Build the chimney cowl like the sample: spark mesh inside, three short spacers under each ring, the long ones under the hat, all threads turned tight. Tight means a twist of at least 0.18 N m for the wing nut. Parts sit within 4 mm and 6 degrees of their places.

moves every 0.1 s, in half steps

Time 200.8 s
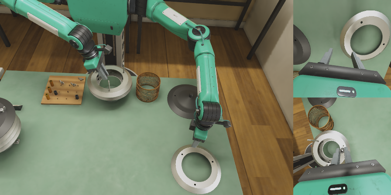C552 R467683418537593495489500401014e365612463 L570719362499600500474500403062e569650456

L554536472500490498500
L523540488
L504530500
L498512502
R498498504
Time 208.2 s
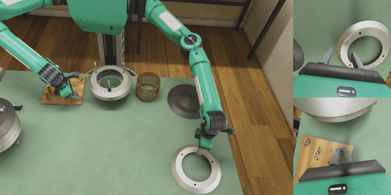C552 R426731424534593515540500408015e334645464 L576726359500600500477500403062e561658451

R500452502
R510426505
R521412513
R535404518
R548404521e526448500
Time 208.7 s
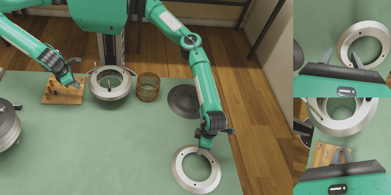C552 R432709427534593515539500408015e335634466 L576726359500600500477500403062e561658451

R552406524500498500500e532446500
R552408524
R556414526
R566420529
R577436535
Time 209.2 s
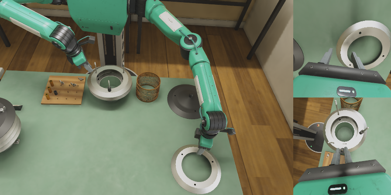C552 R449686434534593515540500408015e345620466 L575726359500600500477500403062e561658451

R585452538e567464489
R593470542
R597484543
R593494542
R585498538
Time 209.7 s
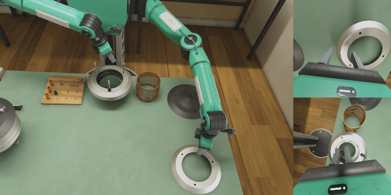C552 R475680445534593515540500409015e366613462 L576726359500600500477500403062e561658451

R560506528
R533514518
R513512509
hold
hold
hold
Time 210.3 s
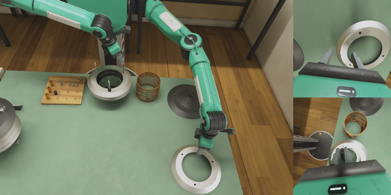C552 R482683448534593515540500408015e374613461 L575726359500600500477500403062e561658451

hold
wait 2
R507506508e514502497
R517514511502500498500e520506495
R515514509e516510493
R504510506e508512493
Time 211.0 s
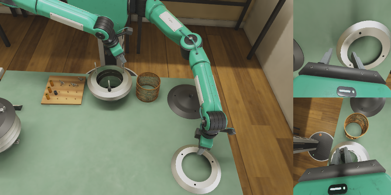C552 R485685449535592516540500408015e376613460 L576726359500600500477500403062e561658451

R498512504
R498518502
R498534502
R498552502
R498560502
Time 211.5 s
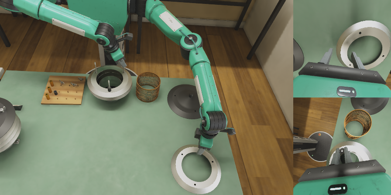C552 R485694449535592516540500409015e377617458 L576726359500600500477500403062e561658451

R498558502
R498544502
R498528502
R498512504
hold
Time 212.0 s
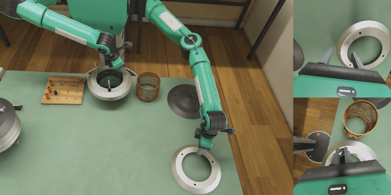C552 R485704449535592516540500408015e378622456 L575726359500600500477500403062e561658451

R498504504
hold
R498504504500500502511
hold
R498502504500500500500
hold
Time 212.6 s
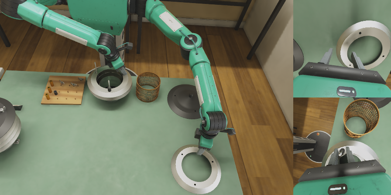C552 R485705449535592516540500408026e379623456 L576727359500600500477500403062e561658451

R496494500
R484484495e490490505
R467470490e472486508
R447454486500504500500
R430444481500510500500
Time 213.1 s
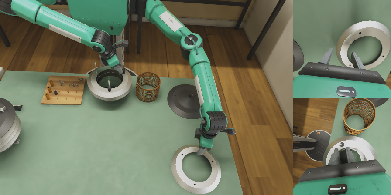C552 R478699446535592515539500408026e372619458 L576726359500600500477500403062e561658451

R419438482500516500500
R413438484500520500500
R409444484500520502500
R407452484500520502500e421474544
R403472483500522502500e423482543
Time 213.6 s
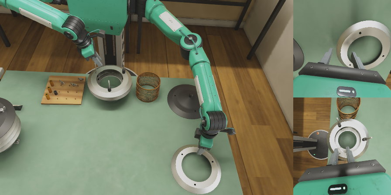C552 R457684441537592509524500403026e349610469 L576726359500600500477500403062e561658451

R398494481500524500500e419496544
R401520483500524500500
R405540485500526502500
R411556484500524502500
R415564484500522502500
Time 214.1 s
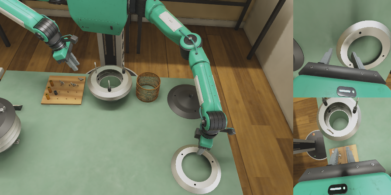C552 R428690436538593500498500400026e328613480 L575726359500600500477500403062e561658451

R417566486500520500500e455526521
R417566486498520500500e458526523
R417566488498522502500e458530523
R417566488500522502500e453548521
R427562487500518500500e455558517
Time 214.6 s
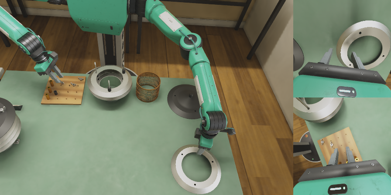C552 R405709431537593492478500402026e315622487 L576726359500600500477500403062e561658451

R443558490500514500500e463562511
R468550494500508502500e474556502
R486542499
R496524502
hold
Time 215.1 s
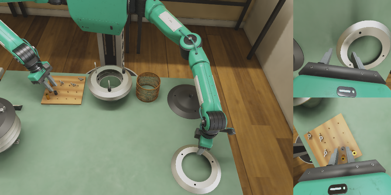C552 R397722430536593490472500404026e309633488 L575726359500600500477500403062e561658451

hold
hold
R500498502
hold
hold
R500512500
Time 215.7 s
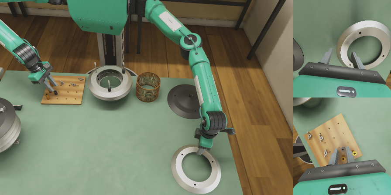C552 R397722430535593490472500404026e309633488 L575726359500600500477500403062e561658451

R500526500498502498500
R500530502
R500528502500500500500
R500526502
R498520502e500522494
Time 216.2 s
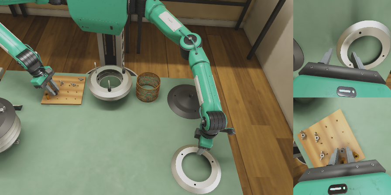C552 R397729429536593489472500404026e310637485 L575726359500600500477500403062e561658451

R498512502
hold
hold
R500498502500500500475
hold
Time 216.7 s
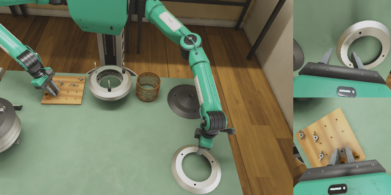C552 R397731429536593490472500404016e310639485 L575726359500600500477500403062e561658451

hold
R498498502
hold
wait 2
R500478502
R502456502
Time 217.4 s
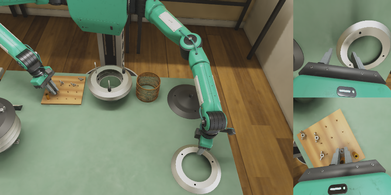C552 R397728429536593489472500404015e310638486 L575726359500600500477500403062e561658451

R515434507
R533422516
R556422522e525454488
R572432527e539452477
R578436529e544456473
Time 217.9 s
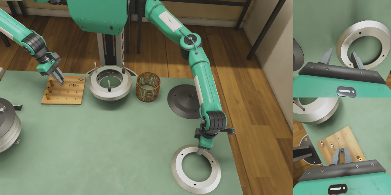C552 R411708434536593489471500404015e314627485 L575726359500600500477500403062e561658451

R578436529e544458475
R576438529e548456477
R576438531
R578436531
R578436529
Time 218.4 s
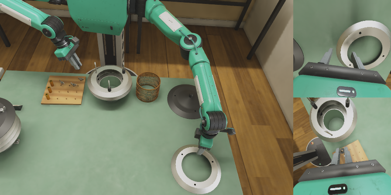C552 R433691442535593489471500404015e328614479 L575726359500600500477500403062e561658451

R574438527
R568444527e555460488
R550468521
R529490512
R511500507
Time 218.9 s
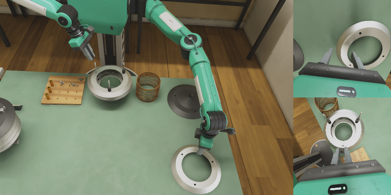C552 R448682447536593489471500404015e341605476 L576726359500600500477500403062e561658451

hold
hold
R498498502
hold
hold
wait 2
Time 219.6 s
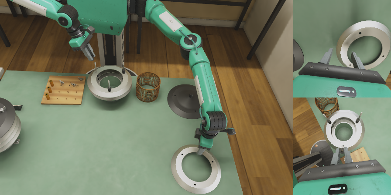C552 R448683447536593489471500404015e341605476 L576726359500600500477500403062e561658451

R510504499 L498504504
R520508495 L498510506498500500500
R516510495 L500514506
R506510500 L500514506498498502500
R498512502500500500500 L496514504
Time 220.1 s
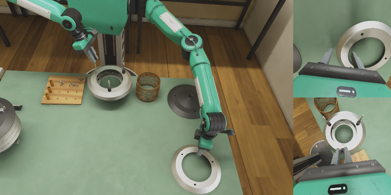C552 R451685445536593490471500404015e345606474 L576730359499600499478499402062e562659451

R496518504 L496514504500500500500
R498536502 L496514502
R498552502 L498514502
R498560502 L500512504
R498558502e515520481 L498508504
